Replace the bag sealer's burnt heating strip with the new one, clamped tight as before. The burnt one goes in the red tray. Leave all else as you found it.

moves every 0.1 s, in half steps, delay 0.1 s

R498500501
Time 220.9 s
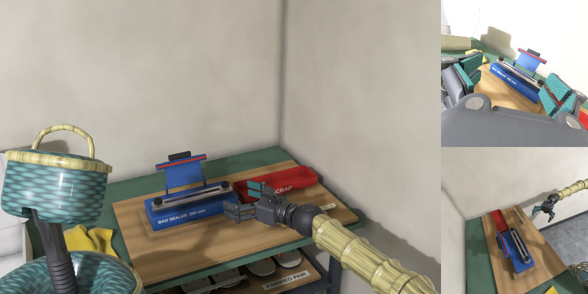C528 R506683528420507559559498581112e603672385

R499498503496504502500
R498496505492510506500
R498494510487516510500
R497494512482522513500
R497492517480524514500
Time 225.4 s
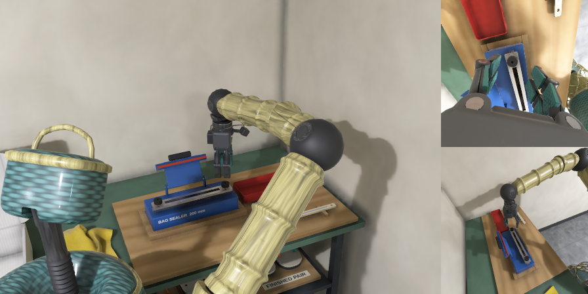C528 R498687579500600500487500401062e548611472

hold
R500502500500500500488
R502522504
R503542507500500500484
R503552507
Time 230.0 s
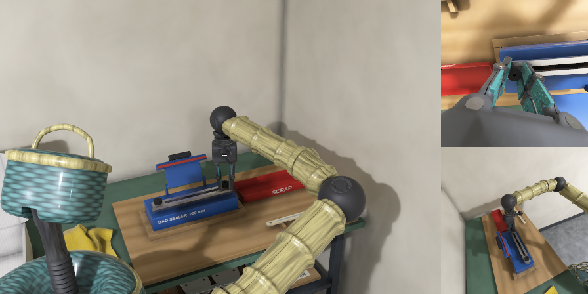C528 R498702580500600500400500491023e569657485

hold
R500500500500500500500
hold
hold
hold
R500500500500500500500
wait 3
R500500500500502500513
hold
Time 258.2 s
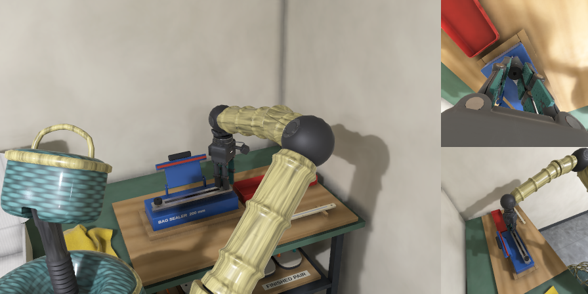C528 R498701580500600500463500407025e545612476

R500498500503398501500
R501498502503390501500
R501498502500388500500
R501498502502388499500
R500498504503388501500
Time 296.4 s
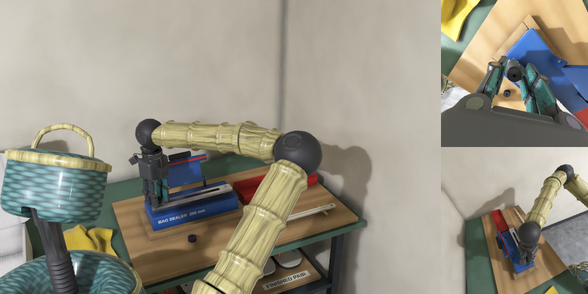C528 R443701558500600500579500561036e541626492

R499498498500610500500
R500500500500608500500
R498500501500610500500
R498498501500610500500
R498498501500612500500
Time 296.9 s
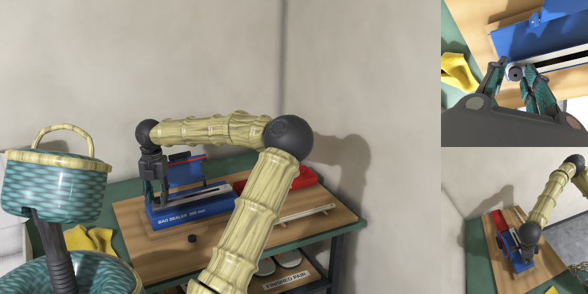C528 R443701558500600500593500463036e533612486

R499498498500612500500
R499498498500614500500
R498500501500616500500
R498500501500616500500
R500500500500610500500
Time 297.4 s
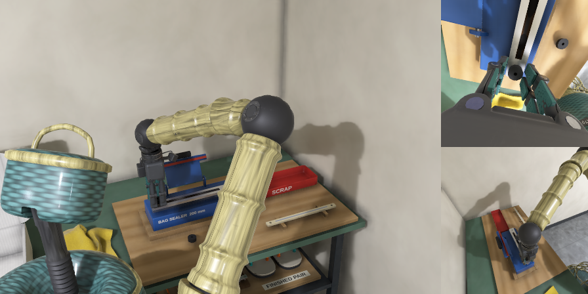C528 R443701558500600500511500401036e519597478

R500498500500572500500
R500498500500528500500
hold
hold
R499500498500500500464
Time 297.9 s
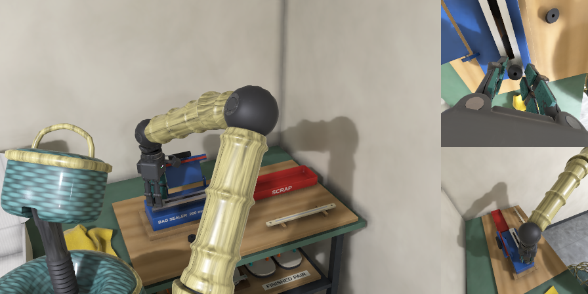C528 R443701558500600500479500402036e513593475

hold
hold
hold
R500500500500494500500
R500500500500456500500
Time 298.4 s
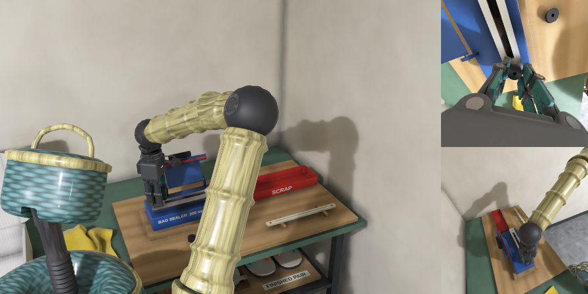C528 R443701558500600500480500402025e514593475

R500500500500410500500
R501500502500388500500
R499498503500384500500
R499498503500382500500
R500498504501384502500
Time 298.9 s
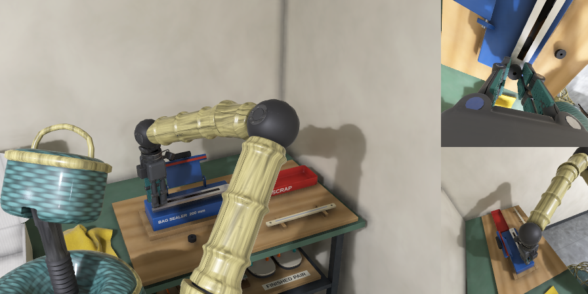C528 R444701558501600500570499428025e529606483

R498498505501386502500
R498498505501388502500
R498498505501388502500
R496498506501388502500
R495496504501388502500
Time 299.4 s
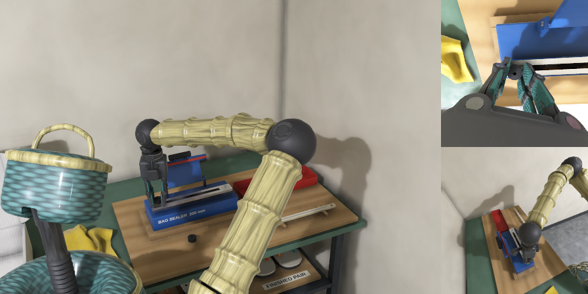C528 R444701558501600499597499524025e539621490

R495496504501388502500
R495496503502390504500
R493496503502388504500
R493496503502388504500
R494496501501390502500
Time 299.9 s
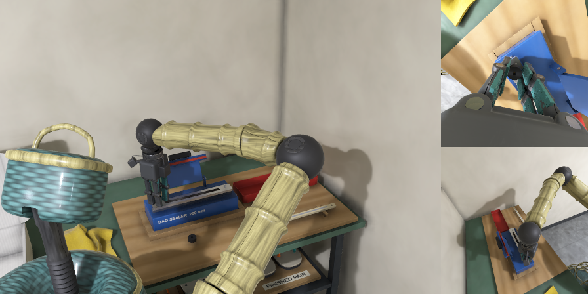C528 R444701558501600500528500596025e545634495

R494496501501394502500
R493496499501394502500e513548518
R493496499501394502500
R495496498499392503500
R495496498499392503500
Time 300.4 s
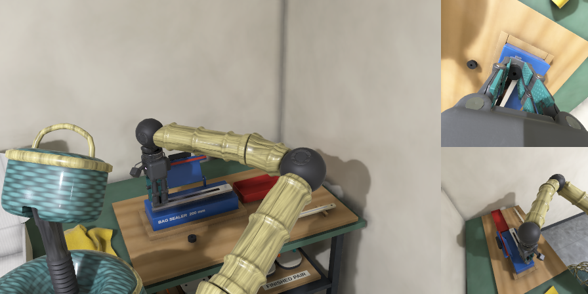C528 R444701559501600500436501577025e547645500

R497496497499392503500
R496496495501394502500
R497498497500394500500e504540514
R498498496500394500500
R498500496500416500500
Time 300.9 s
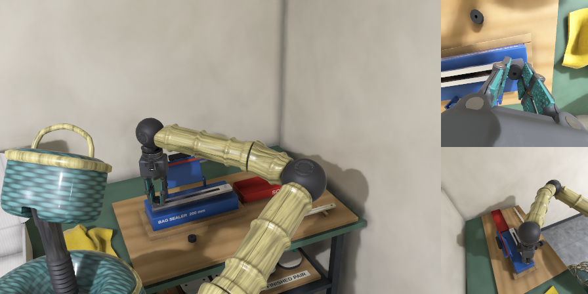C528 R443701559500600500401500488025e549655503

R498500496500460500500
hold
R501498497
hold
R500488496
R503470492
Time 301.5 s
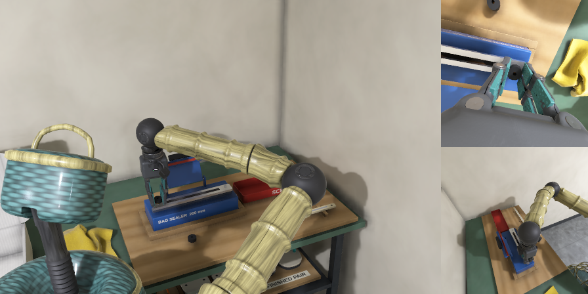C528 R443701559500600501404500471025e549656503

R510466469499510498500
R521484435499524498500
R530502411500534500500
R534512407498538501500e558494449
R530528418498538501500e549504458
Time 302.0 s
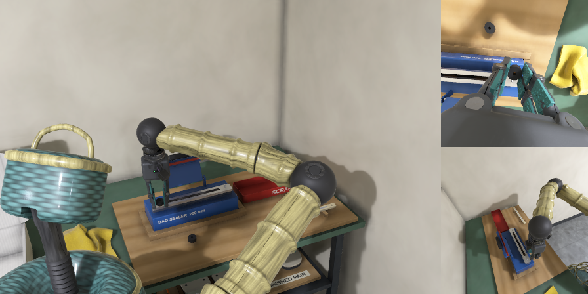C528 R448697544500600501401500489025e559652494

R523548434498540501500e539514469
R514570458497538499500
R506590480497538499500
R502588495498534501500
R500572500500528500500
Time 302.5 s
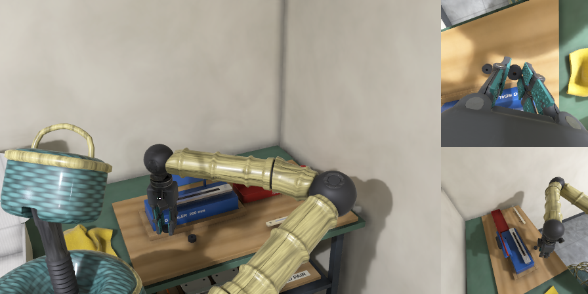C528 R453714531501600500403501525025e565657490

R499552498500518500500
R497534499
R498518501
hold
R500500500500500500517
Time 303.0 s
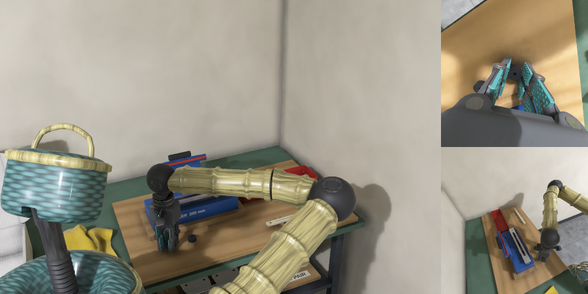C528 R453725531500600500406500535025e565661491

hold
hold
hold
hold
hold
R500478500
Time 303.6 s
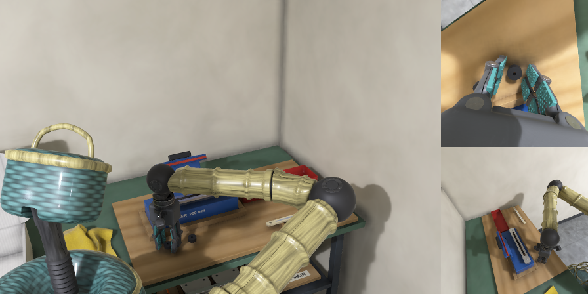C528 R453725531500600500406500535042e565661491

R500454500500504500500e501482493
R499428498500516500500e499466487
R500412500500526500500e495454485
R502406504500532500500
R503410512500534500503
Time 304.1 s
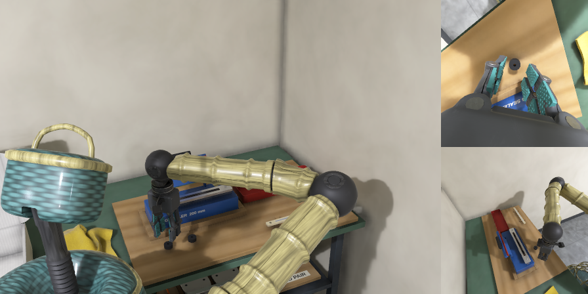C528 R453708531500600500412500548042e564650487

R513426527500534500503
R520442544500534500504
R528458560500534500500
R534470573500536500505
R539482584500536500500e491500509
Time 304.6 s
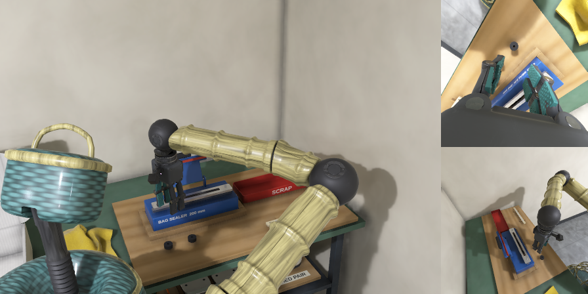C528 R458691542500600500432500574052e563642485

R540490587500534500504
R540496587500532500500
R537496580502528499500
R529496564502522499500
R521498545501516497500
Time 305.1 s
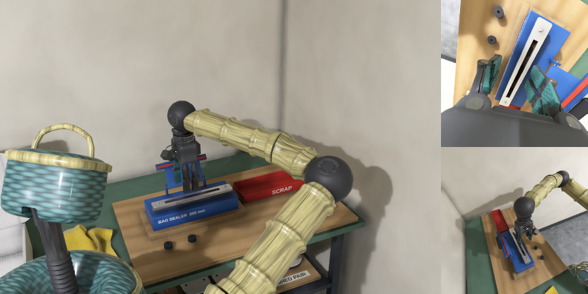C528 R469689565499600499457500590059e560643488

R509498524
R501498506502502499500
R499500498
hold
hold
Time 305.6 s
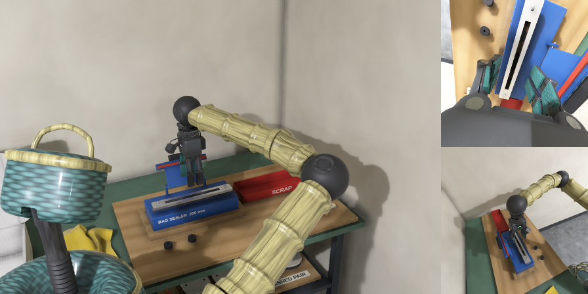C528 R471688569500600500462500593059e559642489

hold
R498522501500500500497
R499546503500500500494
R499560503
R499558503
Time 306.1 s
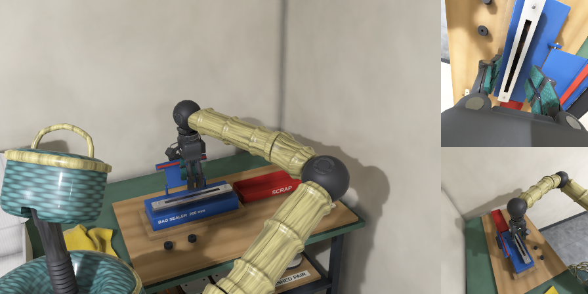C528 R471695569500600500462500593053e560646490

R498548501
R498538501e505522506
R498522501e504516505
hold
R499498498
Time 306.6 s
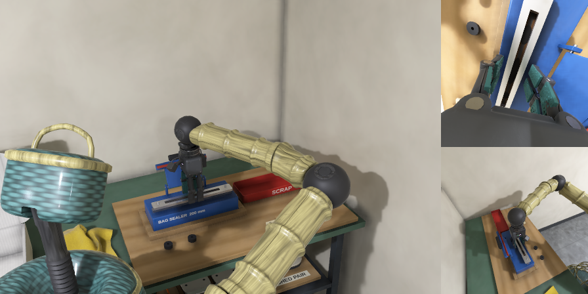C528 R471705570500600500462500593053e561650491

hold
hold
hold
R500498500500500500460
R500500500500500500460
R500500500500500500460
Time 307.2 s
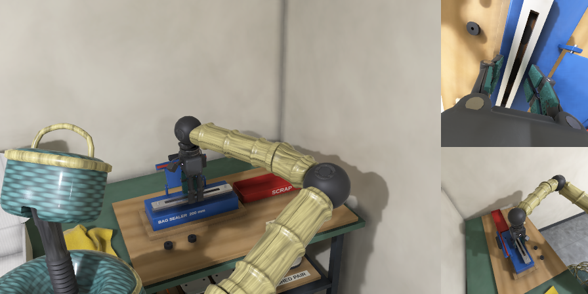C528 R471705570500600500462500593048e561650491

R497500499500500500461
hold
hold
R500492500
R500476500
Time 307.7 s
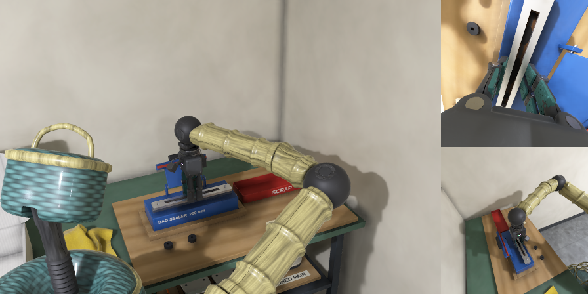C528 R471705569500600500462500593036e561650491

R502462495
R504456485
R516466462
R528486432
R538502410
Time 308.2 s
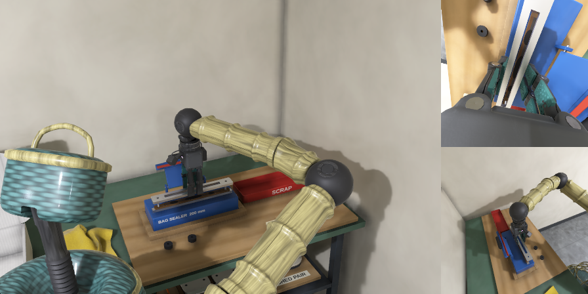C528 R473697564500600500462500593036e565646484

R541506402
R541508402e560514428
R541512404e559518427
R538526410e552522432
R534548421e546530441
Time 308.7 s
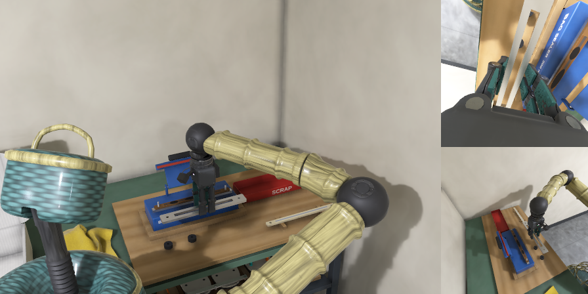C528 R484699538500600501462499593036e581649464

R522574443e535536462
R512590473e521540488
R503586492499500498500e511540506
R499568498
R500546500
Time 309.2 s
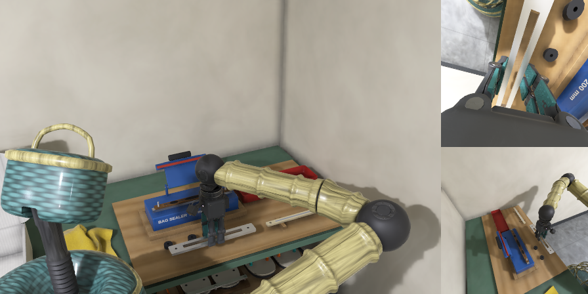C528 R488720528500600500462500592036e587659461

R499530498
R498516501
hold
R500500500500500500518
hold
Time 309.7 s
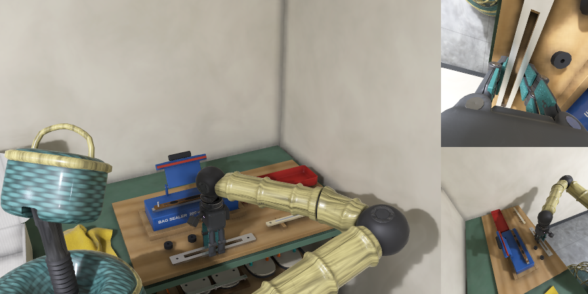C528 R488726527500600500462500592036e587661461

hold
hold
hold
hold
R500478500
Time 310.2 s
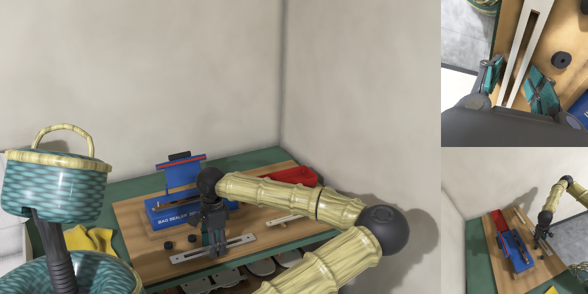C528 R488726527500600500462500592054e587661461

R498454501
R497428499
R497412499
R497404503e490462493
R493404514e483464506
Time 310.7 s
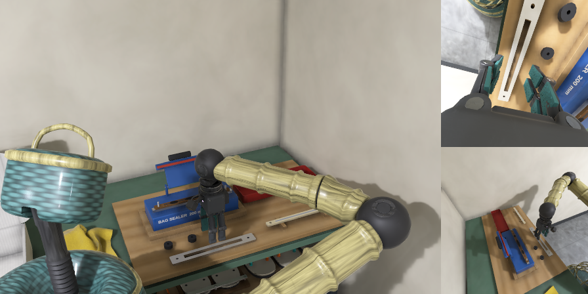C528 R488706528500600500462500593054e586652459

R484418536
R474432558500500500497
R465454578
R462474586
R460488591
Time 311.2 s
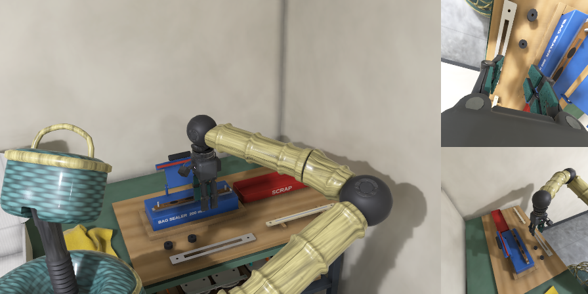C528 R481690544500600499462500593051e575644471

R459494594502500499496e444494570
R462496590e445500567
R465496582
R473498565
R481498544
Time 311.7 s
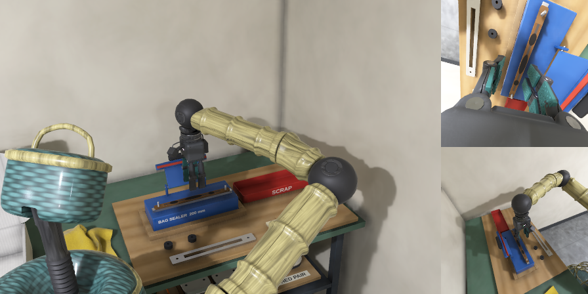C528 R472688566500600499462501593047e560642487

R491500524
hold
hold
R499500498
R497504499500500500493
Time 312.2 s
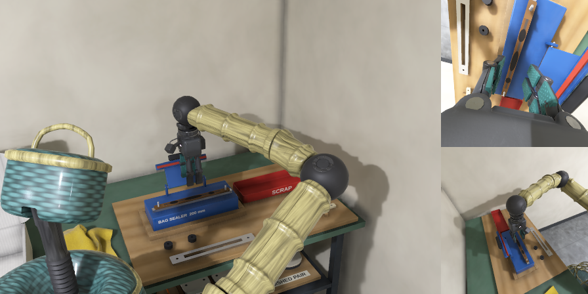C528 R471688570500600500462500593047e558642489

R500524500
R500546500500500500487
R503560501
R501562502
R500552500
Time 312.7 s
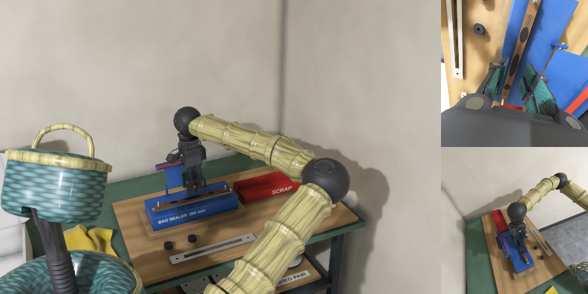C528 R471700570500600500462500592034e560647490

R499540498
R499522498
hold
hold
R500498500500500500466
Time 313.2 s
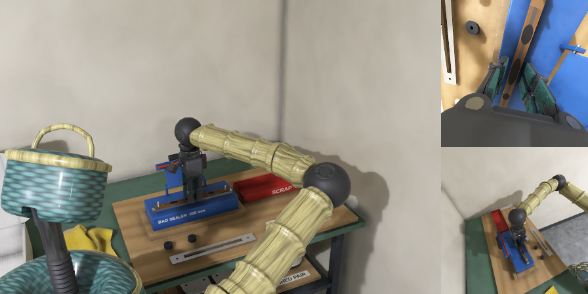C528 R471706569500600500462500593034e561649491

hold
hold
hold
R498498501
R498484501
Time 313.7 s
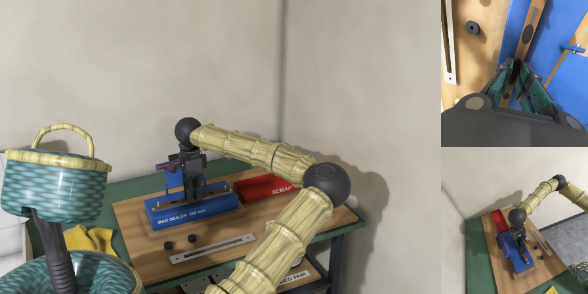C528 R471705569500600500462500593000e561649490

R497474503
R500456500
R502460499e498490496
R501482502
hold
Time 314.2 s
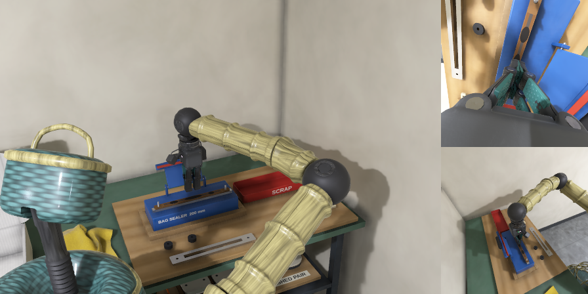C528 R471697570500600500462500593000e560647490

R499500498
R499498498500500500534
hold
hold
hold
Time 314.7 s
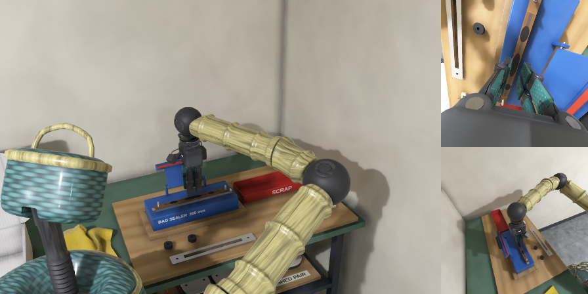C528 R471697570500600500462500593034e560647490

R498500501
R498514501
R497532499
R498542496
R499538498
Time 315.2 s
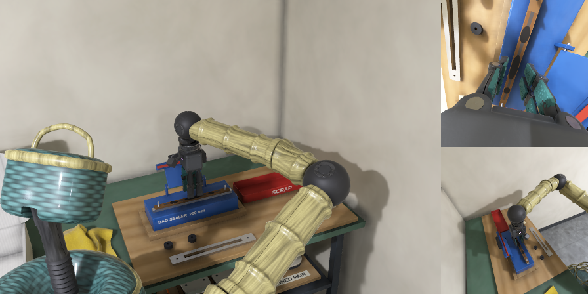C528 R471703569500600500462500593034e561649490

R500524500
hold
R499502498
hold
hold
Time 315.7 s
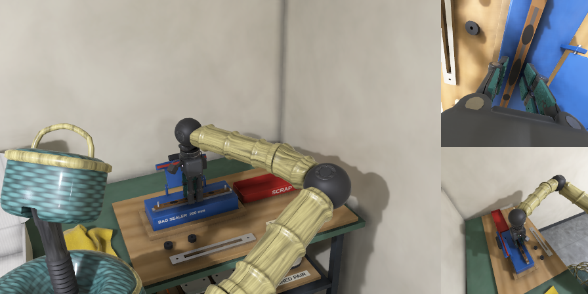C528 R471706569500600500462500593034e561650491

hold
R498498501500500500466
hold
hold
hold
R500496500
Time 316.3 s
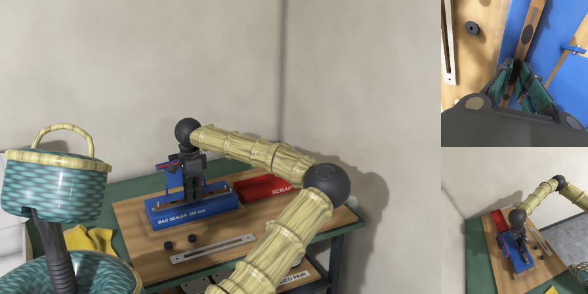C528 R471706569500600500462500593017e561650491

R500480500
R500464500
R500454500
R511456506
R542470525
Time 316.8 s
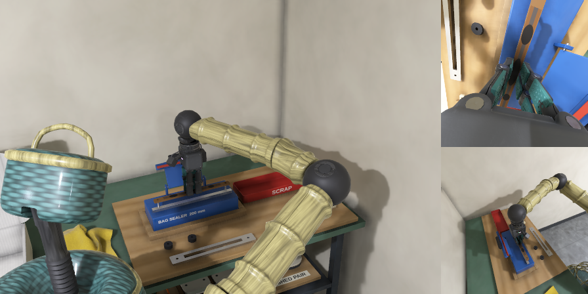C528 R472698570500600500462500593017e560646489

R573486543
R589496554
R594500556
R591502555e515522495
R594502556
